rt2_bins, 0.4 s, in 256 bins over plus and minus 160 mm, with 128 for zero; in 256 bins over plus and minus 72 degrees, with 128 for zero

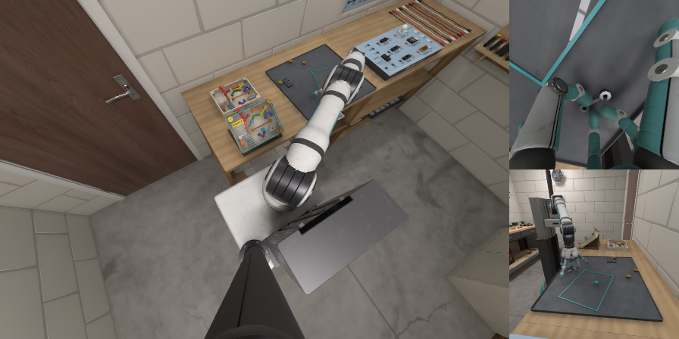R 411 -640 15, 0 1 -100, -88 48 0, 19, tips 0 -17 132, 113 -37 129, 11 14 133, -10 14 133, -111 -36 131. Base. Camera -10 154 825, 31 -18 -93, -51 -86 0

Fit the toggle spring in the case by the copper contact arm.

0 128 128 121 128 128 128 226 128 128 128 128 128 128 128 127 128 128 127 128 128 128 128 128 128 128
